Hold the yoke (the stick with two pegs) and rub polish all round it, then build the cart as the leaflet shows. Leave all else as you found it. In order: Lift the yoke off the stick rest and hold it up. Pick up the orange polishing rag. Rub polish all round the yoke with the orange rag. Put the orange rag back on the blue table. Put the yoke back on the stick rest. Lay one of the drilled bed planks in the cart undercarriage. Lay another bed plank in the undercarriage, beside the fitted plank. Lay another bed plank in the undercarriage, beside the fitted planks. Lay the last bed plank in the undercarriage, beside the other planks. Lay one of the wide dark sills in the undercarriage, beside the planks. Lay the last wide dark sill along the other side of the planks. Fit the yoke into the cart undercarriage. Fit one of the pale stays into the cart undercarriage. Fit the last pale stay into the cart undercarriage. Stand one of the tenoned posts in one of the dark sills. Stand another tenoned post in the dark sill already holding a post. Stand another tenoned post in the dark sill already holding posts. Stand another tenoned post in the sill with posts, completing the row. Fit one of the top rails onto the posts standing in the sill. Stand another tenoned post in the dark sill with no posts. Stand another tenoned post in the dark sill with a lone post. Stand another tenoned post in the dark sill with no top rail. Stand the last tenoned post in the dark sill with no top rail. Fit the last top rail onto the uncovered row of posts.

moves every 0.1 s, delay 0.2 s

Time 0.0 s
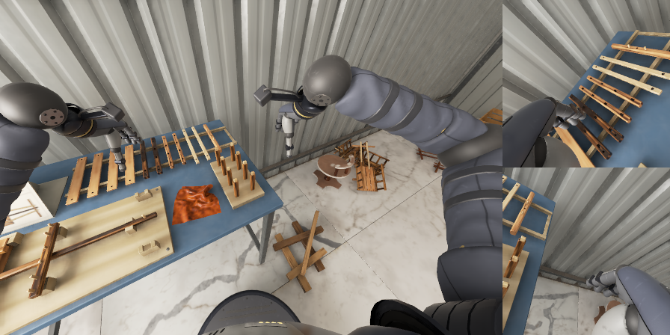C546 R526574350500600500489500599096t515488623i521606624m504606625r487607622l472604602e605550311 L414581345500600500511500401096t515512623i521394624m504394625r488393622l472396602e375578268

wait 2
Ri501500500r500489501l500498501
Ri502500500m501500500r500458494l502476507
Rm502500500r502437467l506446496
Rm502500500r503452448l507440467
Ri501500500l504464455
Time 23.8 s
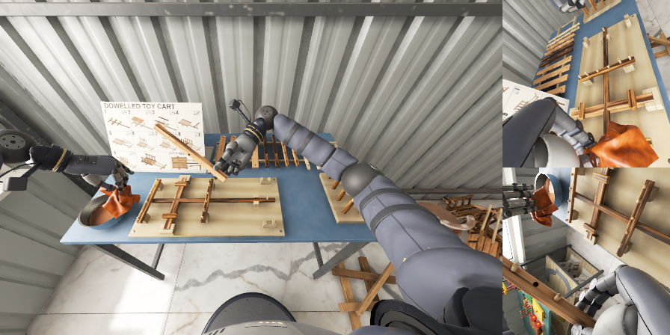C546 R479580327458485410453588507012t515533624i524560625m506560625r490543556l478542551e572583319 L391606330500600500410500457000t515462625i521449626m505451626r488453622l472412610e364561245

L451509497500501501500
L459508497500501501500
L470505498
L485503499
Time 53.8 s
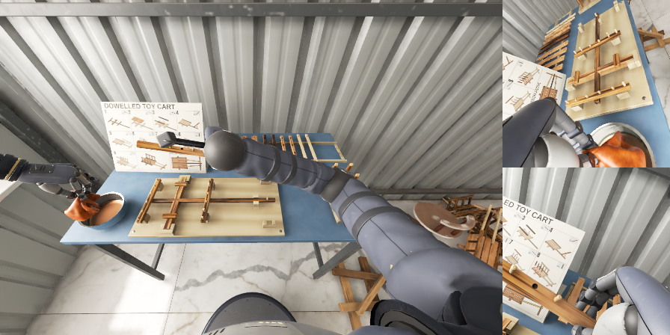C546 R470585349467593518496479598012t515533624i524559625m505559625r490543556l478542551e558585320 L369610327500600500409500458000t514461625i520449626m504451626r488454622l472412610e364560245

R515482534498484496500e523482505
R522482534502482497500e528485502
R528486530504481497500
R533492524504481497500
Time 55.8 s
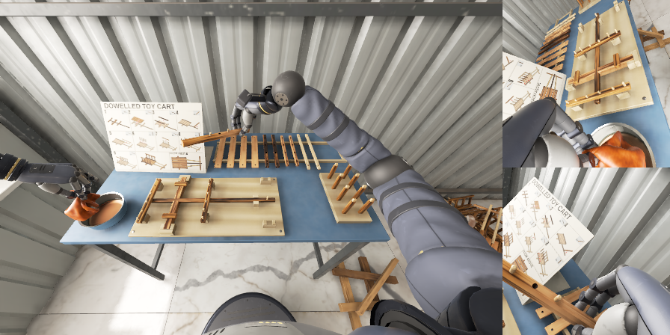C546 R495579370474596505442480579012t515533624i524559625m505559625r490543556l478542551e586576317 L369610327500600500409500458000t514461625i520449626m504451626r488454622l472412610e364560245

R536516502503482496500
R534517501503481496500
R532519499502481496500
R531520498503482496500
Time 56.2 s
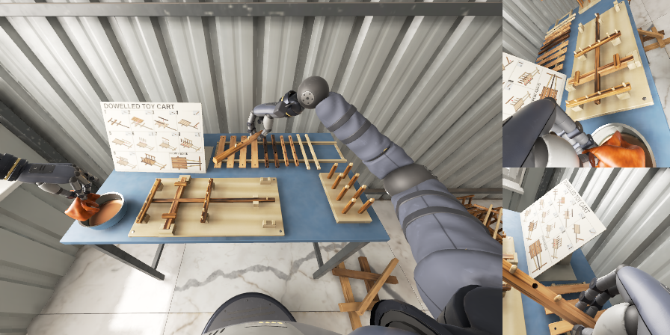C546 R512587371479598503419481556012t515533624i524559625m505559625r490543556l478542551e597578311 L369610327500600500409500458000t514461625i520449626m504451626r488454622l472412610e364560245

R531522497503481496500
R531523497503481496500
R530524497503482496500
R528526496503481496500
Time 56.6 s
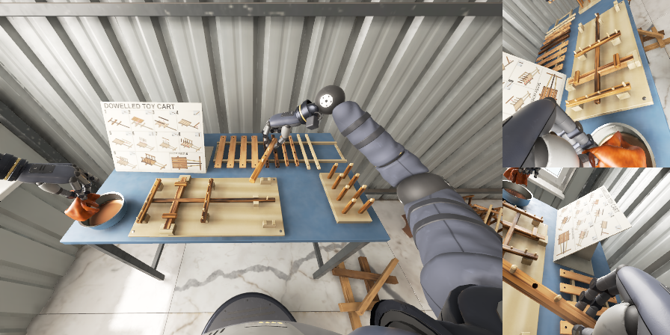C546 R524596370484599502407484534012t515533624i524559625m505559625r490543556l478542551e602580306 L369610327500600500409500458000t514461625i520449626m504451626r488454622l472412610e364560245

R527528496503481496500
R526530495502481496500
R525532495502482496500
R523536495503482496500
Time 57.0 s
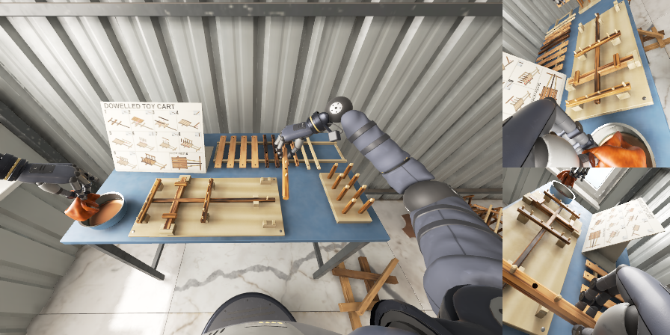C546 R538610367489599503401489502012t515533624i524559625m505559625r490543556l478542551e605583303 L369610327500600500409500458000t514461625i520449626m504451626r488454622l472412610e364560245

R520539495503481495500e499505498
R516542496503482495500e496506500
R512543497503484496500e492509501
R506539498502489498500e492510500
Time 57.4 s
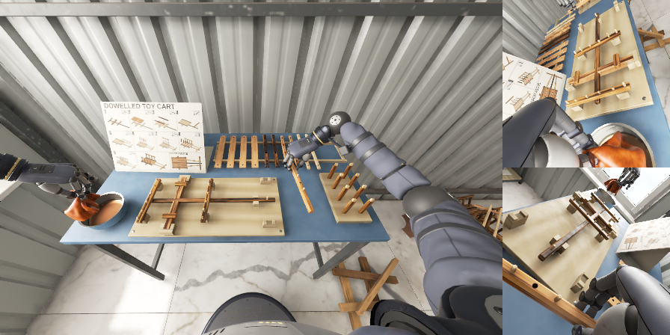C546 R546627366494600505403496475012t515533624i524559625m505559625r490543556l478542551e604586302 L369610327500600500409500458000t514461625i520449626m504451626r488454622l472412610e364560245

R502530499501494499500
R501521500t502521493i498492498
R500513500
R500507499
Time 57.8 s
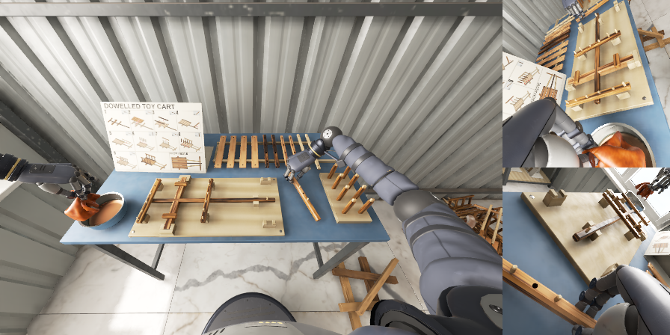C546 R547639365495600506406497467012t515533624i524559625m505559625r490543556l478542551e601590302 L369610327500600500409500458000t514461625i520449626m504451626r488454622l472412610e364560245

Rt502516495i499493498m500491496
Rt501505498i500498499m500497498
Rt500499500i500501500m500501500
Rt500498500i500502500m500502500
Rt500497500i500503500m500503500
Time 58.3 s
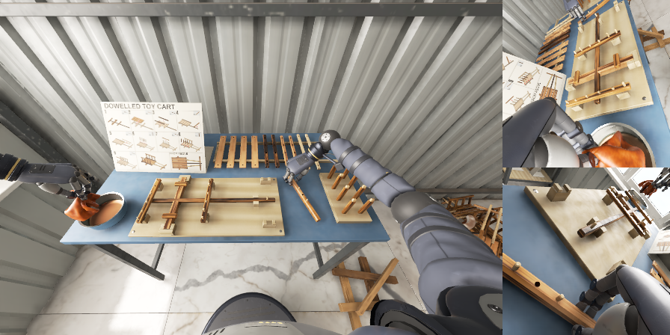C546 R547641365495600506405498467015t515531624i523561625m505561625r490543556l478542551e601591302 L369610327500600500409500458000t514461625i520449626m504451626r488454622l472412610e364560245

Rt500496500i500504500m500504500
Rt500494500i500505500m500506500r500498504l500499501
Rt500494500i500504500m501504500r500499503l501498505
Rr500498506l500499504
Rr500500504l500499502
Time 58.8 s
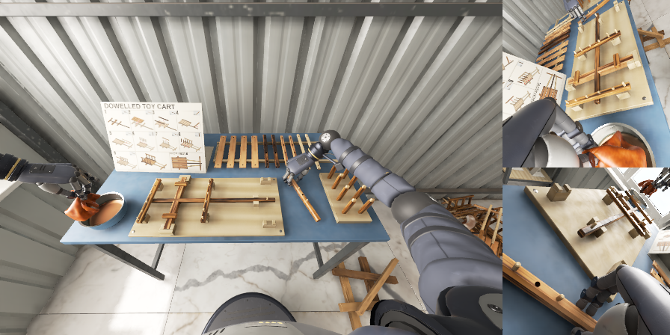C546 R547641365495600506405498468026t515526624i523566625m506567625r490542559l478540553e601591302 L369610327500600500409500458000t514461625i520449626m504451626r488454622l472412610e364560245

R500498501i500501500r500500504l500500502
R500489500t501499501r500500502
R500478500t501501500r500500502
R501474500t500502500r500500502l500500502
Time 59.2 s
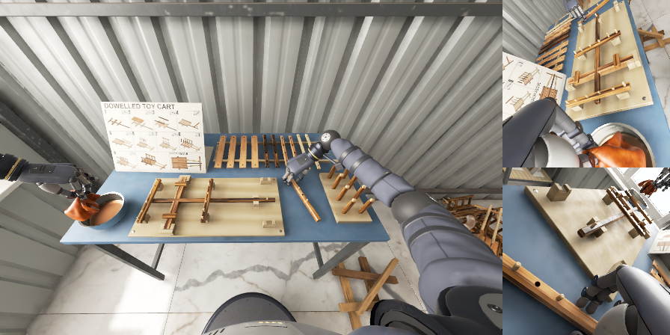C546 R547640365496600506405498468029t515524624i523568625m506567625r490541563l478540556e601590302 L369610327500600500409500458000t514461625i520449626m504451626r488454622l472412610e364560245

R500476500
R500486500r500499501
R500496500l501500501
hold
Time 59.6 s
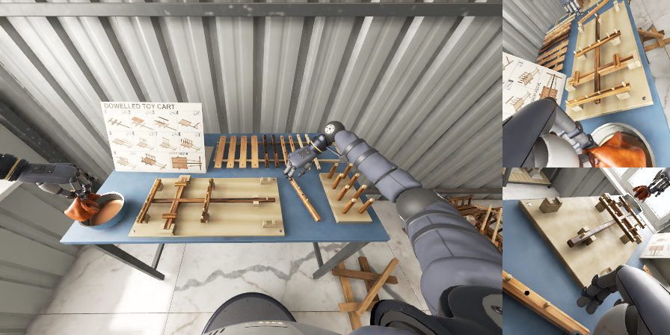C546 R547630365495600506405498468027t515525624i523568625m506567625r490541566l478540559e603587303 L369610327500600500409500458000t514461625i520449626m504451626r488454622l472412610e364560245

hold
Rl500499501
hold
R499500500
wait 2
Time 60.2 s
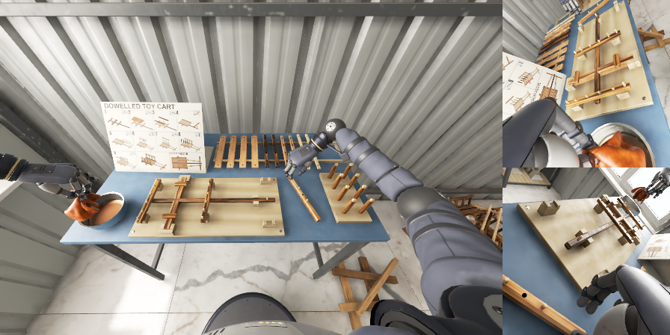C546 R547630365495600506405498468027t515525624i523568625m506567625r490540566l479539560e603587303 L369610327500600500409500458000t514461625i520449626m504451626r488454622l472412610e364560245

hold
R500499500499512501500
R500499500499525501500
R501500499499535502500
R501500499498542503500e528500472
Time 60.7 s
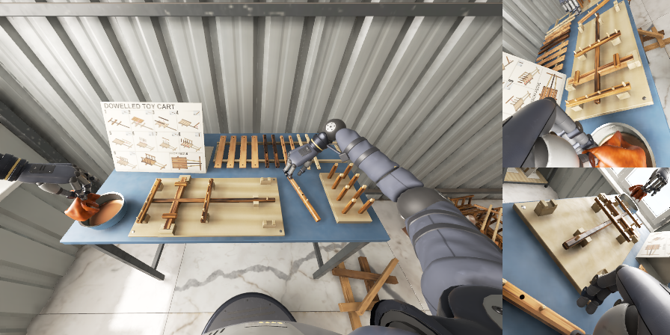C546 R547630365496600506402497480027t515525624i523568625m506567625r490540566l479539560e606588299 L369610327500600500409500458000t514461625i520449626m504451626r488454622l472412610e364560244

R501500500498545503500
R500500500498546503500
R499500499499545503500e513504480
R499499499499543503500
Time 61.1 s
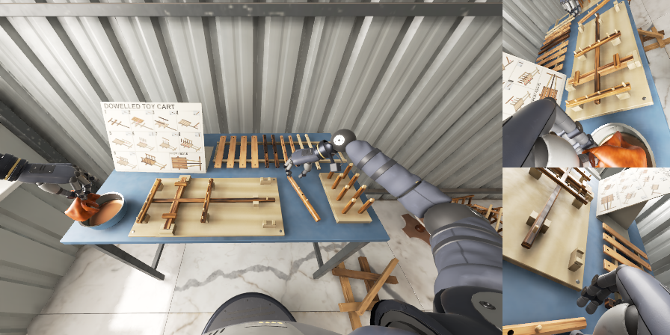C546 R547630366496600505409494541027t515526624i523568625m506567625r490540566l479539560e616588289 L369610327500600500409500458000t514461625i520449626m504451626r488454622l472412610e364560245

R500499500498543503500
R500500500498546503500
R499500501498548503500
R500500501498550503500
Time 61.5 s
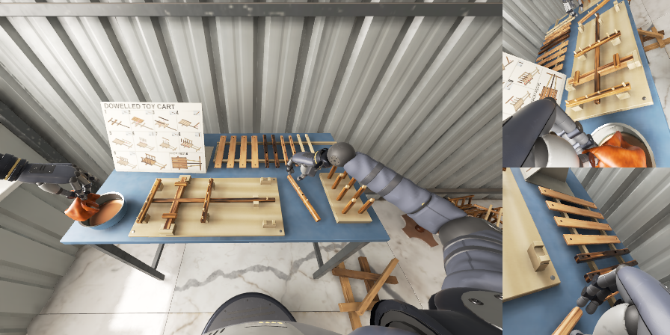C546 R547629365496600505454493588027t515526624i523568625m506567625r490540566l479539560e617592285 L369610327500600500409500458000t514461625i520449626m504451626r488454622l472412610e364560245

R500501500498550502500
R500501500497549502500
R500500500497547502500
R499500500497543502500
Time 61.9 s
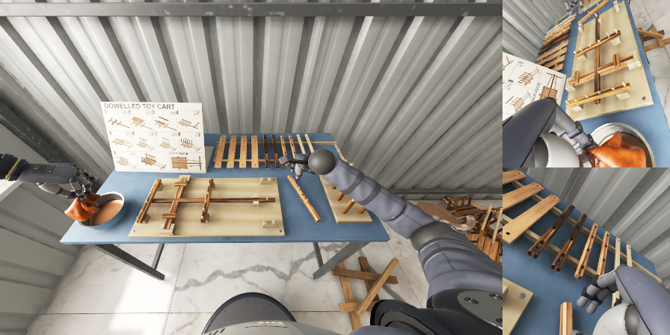C546 R547629365495600506534496594027t515526624i523568625m506567625r490540566l479539560e603603290 L369610327500600500409500458000t514461625i520449626m504451626r488454622l472412610e364560245

R500501496497536501500
R503501486498524500500e491496510
R507501475498514499500e525468514
R512502466497511498500e541445518
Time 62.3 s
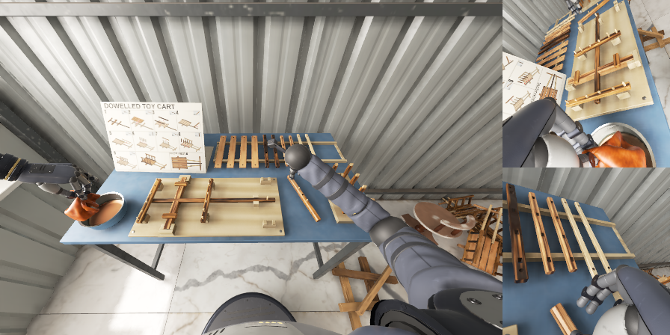C546 R547629364495600507575500566027t515526624i523568625m506567625r490540566l479539560e591607296 L369610327500600500409500458000t514461625i520449626m504451626r488454622l472412610e364560244

R517503460496512499500e538439516
R518504457495514499500e530445511
R518504454495514499500e521453507
R517503456496514499500e515462504
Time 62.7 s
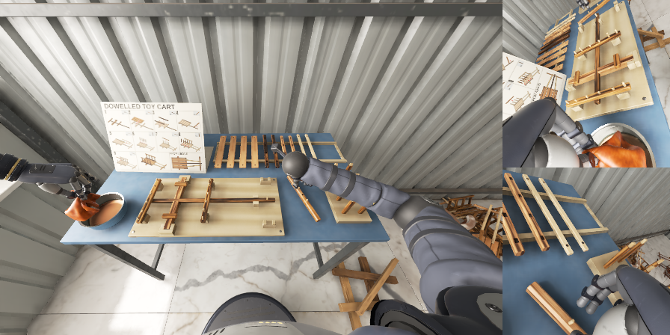C546 R552631349497600505586499551027t515526624i523568625m506567625r490540566l479539560e606584302 L369610327500600500409500458000t514461625i520449626m504451626r488454622l472412610e364560245

R514502463496512499500e509474502
R510501474496508499500e505484501
R506501488e502492500
R502500497498501499500
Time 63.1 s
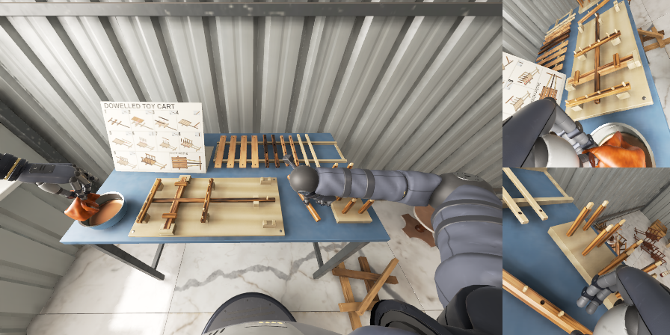C546 R559632332499600502594500535027t515526624i523568625m506567625r490540566l479539560e611572303 L369610327500600500409500458000t514461625i520449626m504451626r488454622l472412610e364560245

hold
R500500500
hold
hold
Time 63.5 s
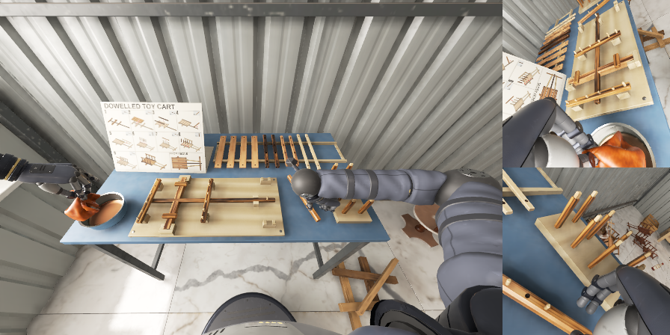C546 R560632330500600500594500533027t515526624i523568625m506567625r490540566l479539560e611571303 L369610327500600500409500458000t514461625i520449626m504451626r488454622l472412610e364560245

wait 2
R500510499
R500520499
R501522499
R501517500
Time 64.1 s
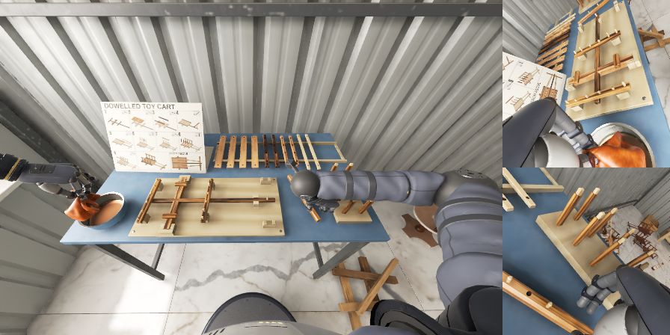C546 R560637330500600500594500533027t515526624i523568625m506567625r490540566l479539560e611573302 L369610327500600500409500458000t514461625i520449626m504451626r488454622l472412610e364560245

R500509499
hold
R500500500
Rt500504500i500497500m500496500
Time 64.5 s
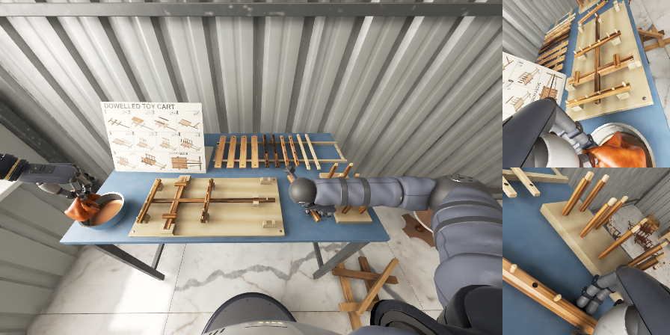C546 R560641330500600500594500533027t515526624i523568625m506567625r490540566l479539560e611575302 L369610327500600500409500458000t514461625i520449626m504451626r488454622l472412610e364560245

Rt500505500i500496500m500495500
Ri500496500m500495500
Rt500504500i500496500m500495500
Rt500504500i500496500m500495500
Rt500504500i500496500m500497500
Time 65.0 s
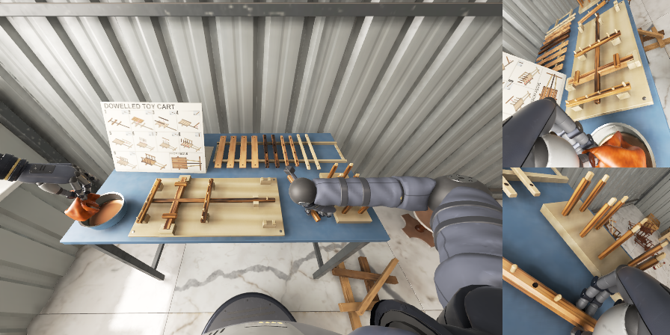C546 R560641330500600500594500533017t515531624i524563625m506562626r490540566l479539560e611575302 L369610327500600500409500458000t514461625i520449626m504451626r488454622l472412610e364560245

Rt500499500i500495500m500500499
Rt500502499i500499500m500498499
Rt501511497i499497499m500494498r500500499l500501498
Rt502519494i499494497m499491496r500500497l501500497
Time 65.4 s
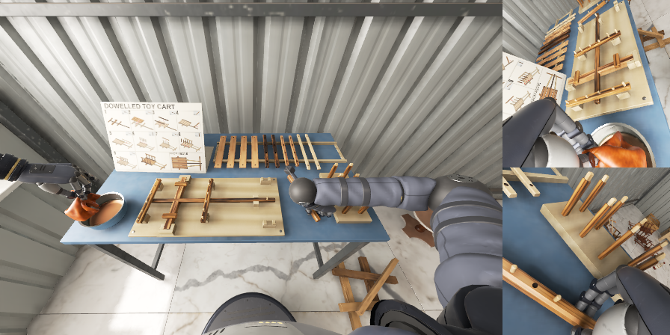C546 R560641330500600500594500533015t515530625i524560626m506561625r490540566l479539560e611575302 L369610327500600500409500458000t514461625i520449626m504451626r488454622l472412610e364560245

R500498500t502523492i498491496m499489495l501500497
R500490500500499501500r500500497l501501497
R498479500499499502500r500500497l501500497
R491472500496496506500i499490497r500500497l500500498e505484501
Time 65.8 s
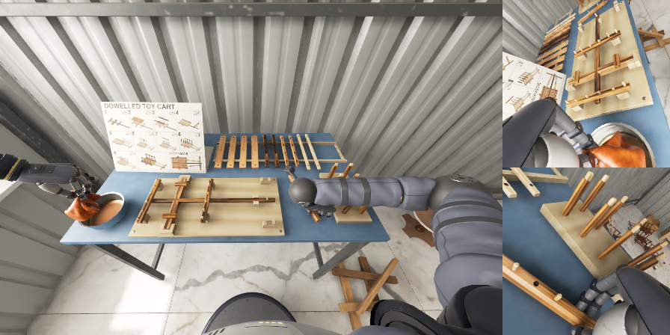C546 R560639330500600500594500533012t515533624i523560625m506559625r490540563l479539556e611575302 L369610327500600500409500458000t514461625i520449626m504451626r488454622l472412610e364560245

R484470500494493511500r500500497l500500498
R480473500493492514500
R479476500492492514500r500501497l500501498
R479479500492492514500
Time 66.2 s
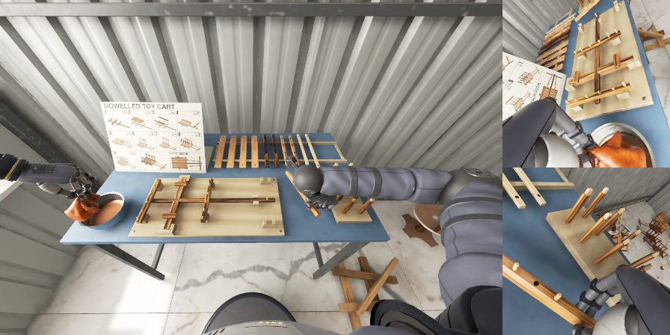C546 R553627330486599492590516541012t515533624i523560625m506559625r491540559l479540554e614568301 L369610327500600500409500458000t514461625i520449626m504451626r488454622l472412610e364560245

R478480501492492515500
R478481501492492515500r499501499l500501499
R478482501492491515500
R478483500492491515500
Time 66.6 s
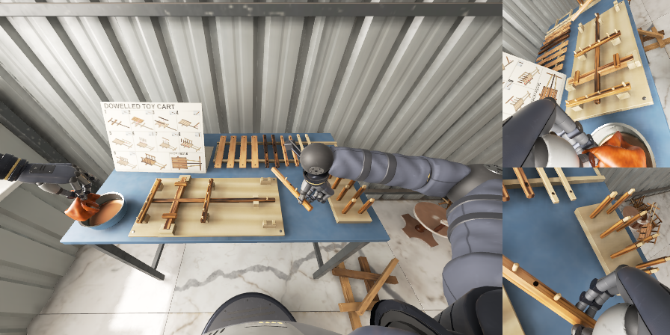C546 R544619329469593479580537547012t515533624i523560625m506559625r491541557l479541552e614566301 L369610327500600500409500458000t514461625i520449626m504451626r488454622l472412610e364560245

R479484500492492514500r500502499
R479484501492492514500
R478485501492492515500
R478485501492492515500t501520493
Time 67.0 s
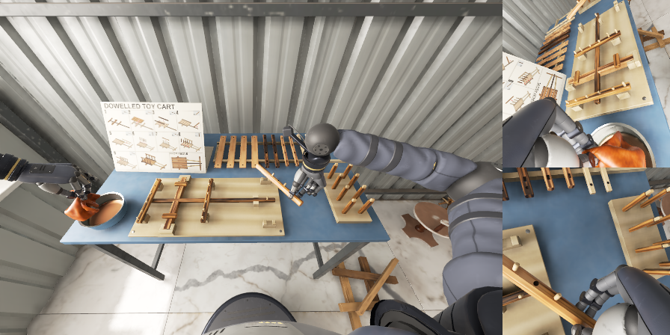C546 R534611329454581463563559550012t515533624i523560625m506559625r490542556l478541551e614565302 L369610327500600500409500458000t514461625i520449626m504451626r488454622l472412610e364560245

R478486500492492515500
R478486500492491515500e493501506
R478486500493492514500
R477486501493492514500
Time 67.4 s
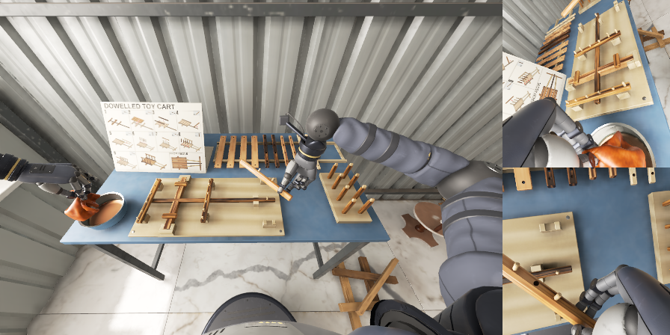C546 R524604329443564448542577548012t515533624i523560625m506559625r490543556l478541551e611566304 L369610327500600500409500458000t514461625i520449626m504451626r488454622l472412610e364560245

R477487501492492515500
R476487500492492515500
R476487500492492514500
R475487500492492515500
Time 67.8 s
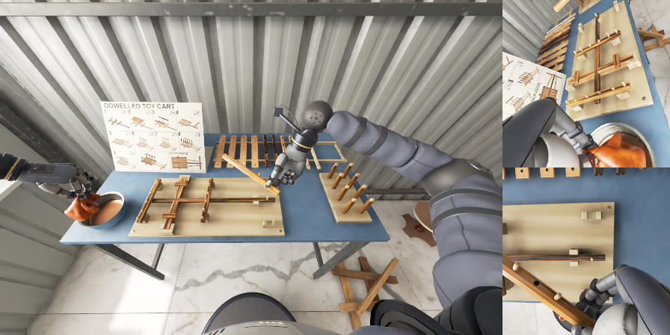C546 R513597328439544434518589543012t515533624i523560625m506559625r490543556l478541551e605569308 L369610327500600500409500458000t514461625i520449626m504451626r488454622l472412610e364560245

R475488500492492515500
R474488500492492514500
R473487499492492514500
R472487499493492515500
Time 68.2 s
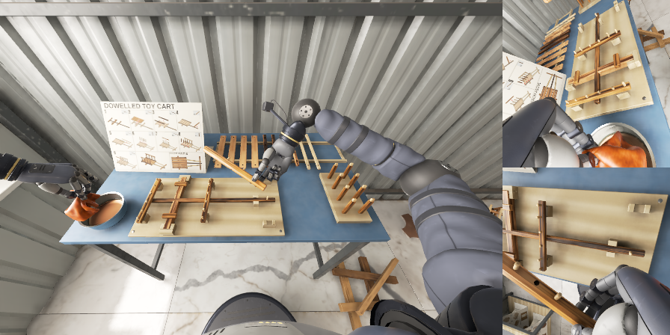C546 R501590328442519421490595530012t515533624i523560625m506559625r490543556l478541551e596575313 L369610327500600500409500458000t514461625i520449626m504451626r488454622l472412610e364560245

R471488499493492515500
R469488499492492514500
R469489499492492513500
R472492499494494511500t500520493
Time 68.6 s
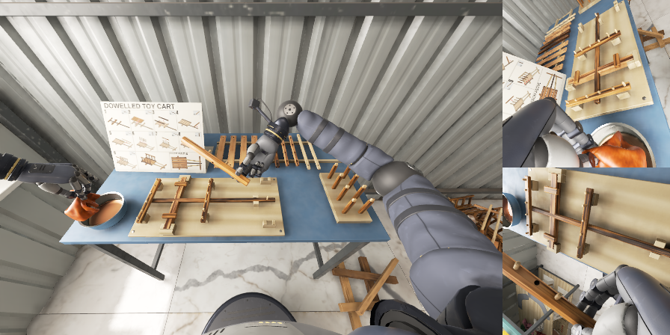C546 R490584328449500414469593519012t515533624i523560625m506559625r490543556l478541551e583580317 L369610327500600500409500458000t514461625i520449626m504451626r488454622l472412610e364560245

R477494499496496509500
R487497499497498505500
hold
hold
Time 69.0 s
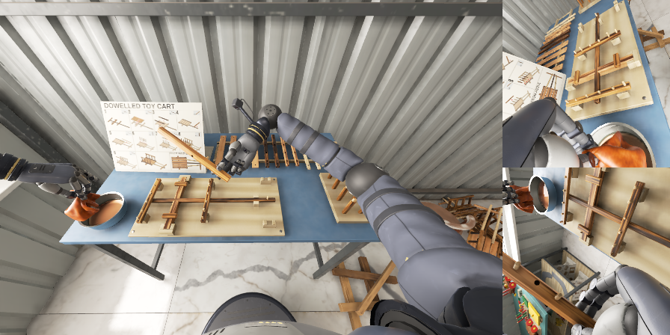C546 R479580327458486410454588508012t515533624i523560625m506559625r490543556l478541551e573583319 L369610327500600500409500458000t514461625i520449626m504451626r488454622l472412610e364560245

hold
hold
hold
hold
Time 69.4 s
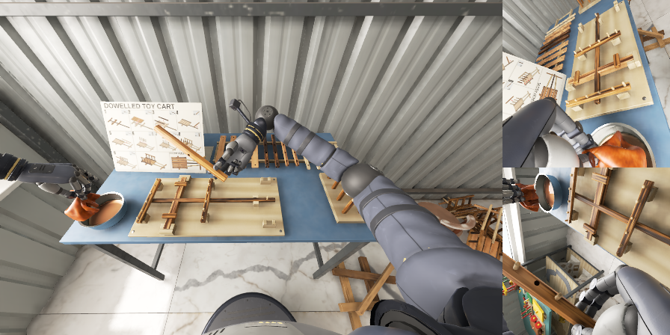C546 R479580327458485411453588507012t515533624i523560625m506559625r490543556l478541551e573583319 L369610327500600500409500458000t514461625i520449626m504451626r488454622l472412610e364560245

L500514500
L500528500
L500534499e501506502
L500534500e501505505
L500533500
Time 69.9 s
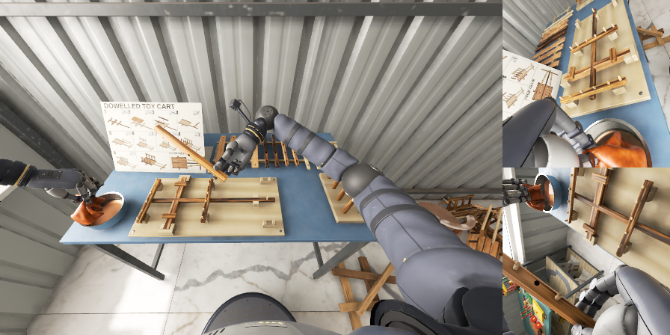C546 R479580327458485411453588507012t515533624i523560625m506559625r490543556l478541551e573583318 L369622327500600500409500458000t514461625i520449626m504451626r488454622l472412610e364562245

L500531500
L500527499
L501523499
L500517500
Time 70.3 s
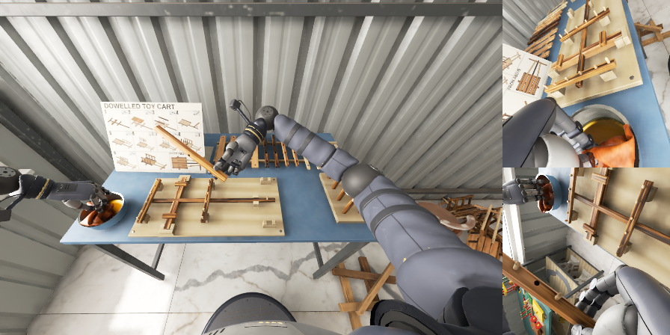C546 R479580327458485411453588507012t515533624i523560625m506559625r490543556l478541551e573583318 L369635327500600500409500458000t514461625i520449626m504451626r488454622l472412610e365565247

L500511500
L500505500
hold
L500500500
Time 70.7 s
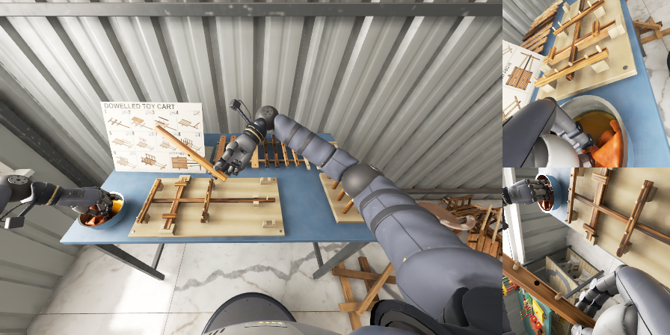C546 R479580327458485411453588507012t515533624i523560625m506559625r490543556l478541551e573583319 L369639327500600500409500458000t514461625i520449626m504451626r488454622l472412610e366568249

hold
hold
L501485500
L500470500
